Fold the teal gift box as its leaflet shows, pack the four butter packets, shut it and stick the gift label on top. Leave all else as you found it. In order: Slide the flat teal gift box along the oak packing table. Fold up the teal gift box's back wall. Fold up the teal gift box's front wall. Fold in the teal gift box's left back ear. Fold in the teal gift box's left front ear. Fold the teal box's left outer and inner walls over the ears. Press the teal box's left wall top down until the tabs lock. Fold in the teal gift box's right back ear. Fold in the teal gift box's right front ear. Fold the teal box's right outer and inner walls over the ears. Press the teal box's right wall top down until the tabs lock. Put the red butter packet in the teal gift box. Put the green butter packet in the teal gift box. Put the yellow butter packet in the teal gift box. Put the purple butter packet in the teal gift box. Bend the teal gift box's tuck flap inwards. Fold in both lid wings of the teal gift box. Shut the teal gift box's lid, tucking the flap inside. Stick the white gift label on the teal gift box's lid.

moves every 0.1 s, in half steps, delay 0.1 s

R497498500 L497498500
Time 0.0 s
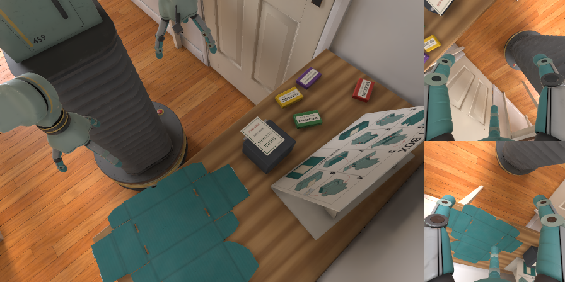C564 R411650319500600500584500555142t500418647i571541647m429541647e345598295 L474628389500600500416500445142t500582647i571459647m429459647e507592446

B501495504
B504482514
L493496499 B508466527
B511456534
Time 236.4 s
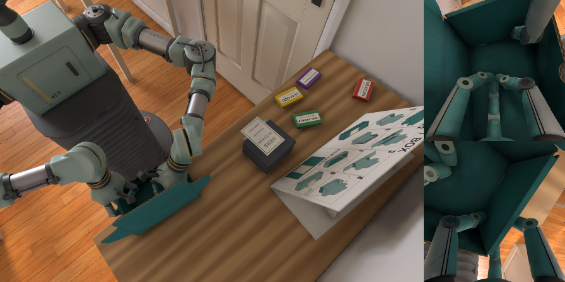C564 R417694294504598480415493448017t500477644i510508642m489508642e351623282 L447696297455579458424491565000t500510645i509497646m498498642e481652392

R501498498512500484500t500520491i487485490m513485490
R503496500510500482500t500518492i483488488m517489489
R503496503510500482500t500515493i482488487m518489487 Lm500501500
R506496502509500484500t500516492i481488485m519488486
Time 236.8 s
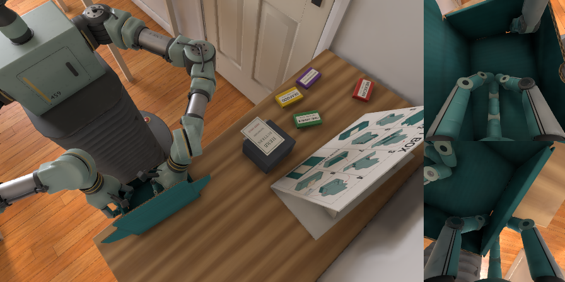C564 R417695293513598486414504449005t500485642i505505641m494505640e345627279 L447696297455579458424491565000t500509645i509497646m498498642e481652392

R504496501t500518490i480486484m519487485
R506496502t500519489m520486484
Ri479485483
Rt500519489
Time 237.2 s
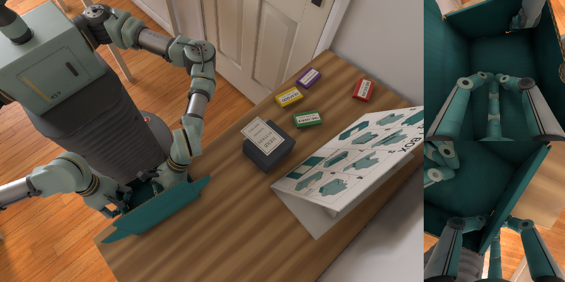C564 R417695293518598489415510449004t500486643i505506641m495506641e341629277 L447696297455579458424491565000t500509645i509497646m498498642e481652392

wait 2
R504498501505498491500t500520489m521485483
R502500501510498485500
R500500500513498479500i478484482
R500502500514500478500t500521487 L502528504
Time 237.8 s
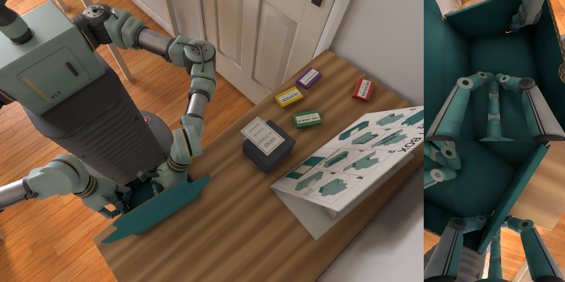C564 R417695293522597491415515449004t500486644i505506642m495506641e339630276 L447696297455579458424491565000t500509645i509497646m498498642e481652392

R501502498514500478500 L497510503
R501502498513500479500i478484481m521485482 L492486501
R503502500509500484500 L484460497
R502500501506500490500 L480432493t500494497i489504494m503503498
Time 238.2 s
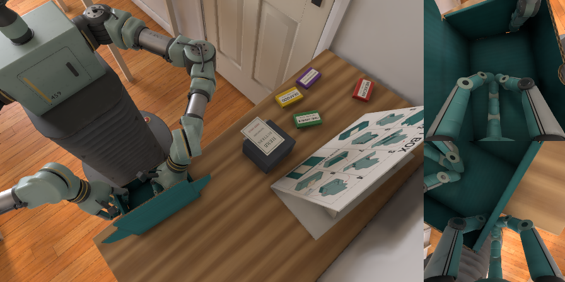C564 R417695293533594498418528450005t500485645i505506642m495506641e331635274 L447696297455579459424490564000t500509645i509497646m497497643e481651392

L475408489499500502500t500486492i480510486m513509490
L472404486497502503500t500477485i471515475m523514479
L478430489t500477484i470516474m524515478
Rt500517490i481486484m517487486 L487462494497500503500t500499502i498499502m497499504
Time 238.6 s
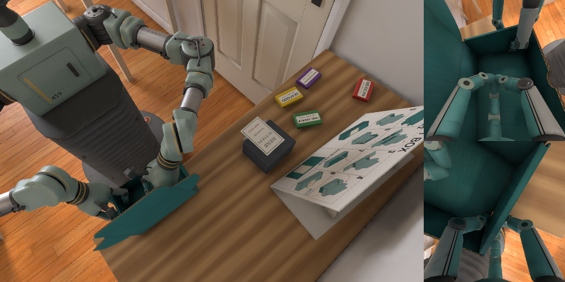C564 R417695293536593500418531451004t500486644i505506642m495506641e329637273 L443682295454579459424490565000t500507645i507498645m497497642e480644390

Rt500513493i485489489m513489491
Li497500501m498500504
Rt500516492i483488487m515488488 Lt500496499i495502499m501502501
R499498502t500520488i479485482m519486483 Lt500495497i493503496m503503498
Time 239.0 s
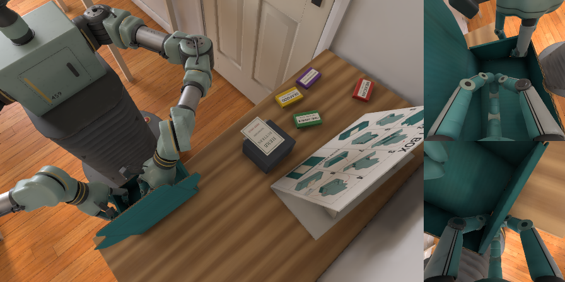C564 R417695293536593500419531451004t500485644i506505642m495506642e329637273 L442680294454578458424490565000t500508647i508496648m494496647e479642389

R497496503t500522487i477485480m521485481 L500496506501500498500t500494497i492503496m504503497
Rt500521488i478485481m520485482 L494492500499500502500
R498496506t500516492i483488488m515489489 L476478479491502508500t500495498
Rt500514493i485489489m513489490 L454468458484504515500
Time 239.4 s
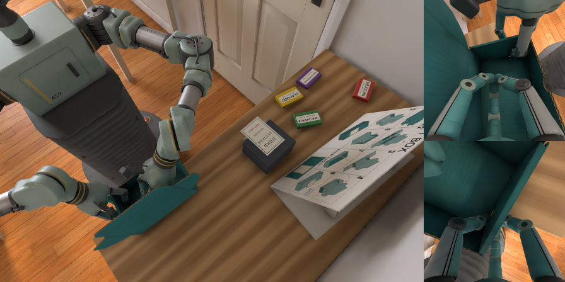C564 R417695293536593500418531451004t500485644i505505642m495506642e328637273 L442679294453578458424490565000t500507647i507497647m494496646e479642389

L440468443482506518500
Rt500515492 L439480442484504515500
L442494448
L450504460
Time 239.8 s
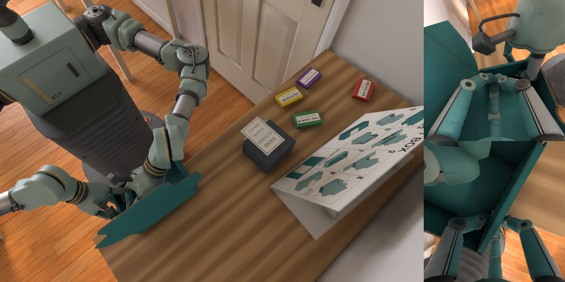C564 R417695294536593500419531451004t500485645i505505643m495506642e328637273 L431675284445569452427489568000t500507647i507497648m494496646e475646381

L467506477
L482504490
hold
Li494504497
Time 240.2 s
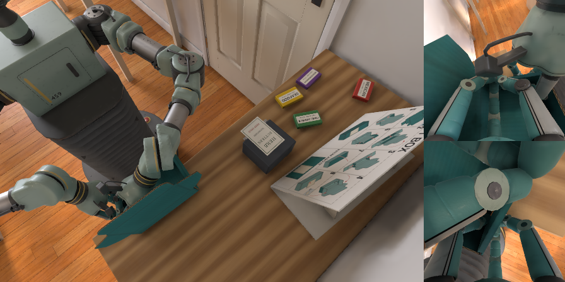C564 R417695294536593500419531451004t500485645i505505643m495506642e329637273 L427676281445568452427489568000t500507647i507497648m494496646e472646378

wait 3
R499496502
R497494503 L499496504
hold
L499494504
hold
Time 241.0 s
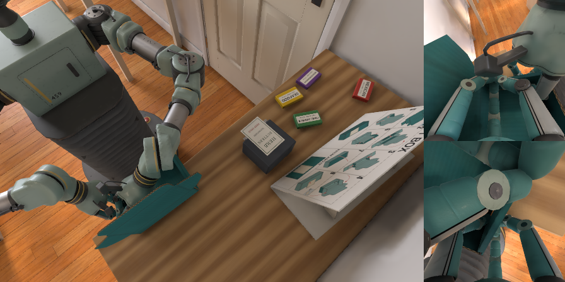C564 R417694294536593500419531451004t500485645i505505643m495506642e328637273 L427676281445568452427489568000t500507647i507497648m494496646e472646378

L499496504i494503497
hold
hold
L514502515497504497500
L535510530494506495500
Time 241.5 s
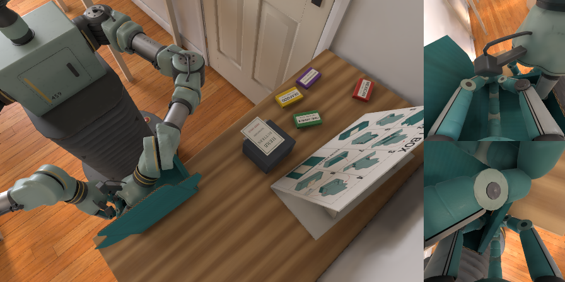C564 R417694294536593500419531451004t500485645i505505643m495506642e328637273 L427676281445568452427489568000t500507647i507497648m494496646e473646378

L545524539489512491500t500496498
L544540538488518487500
L526554528486520485500m503503498
L510560516487520484500
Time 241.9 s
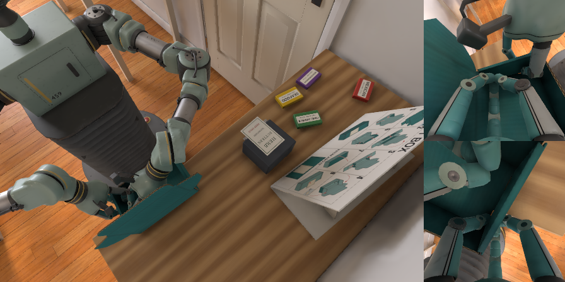C564 R417694294536593500419531451004t500485645i505505643m495506642e328637273 L434680286445568452432497573000t500508647i507497648m494496646e476649383

L493556502
L479548490495508493500
L476538488
L481530491
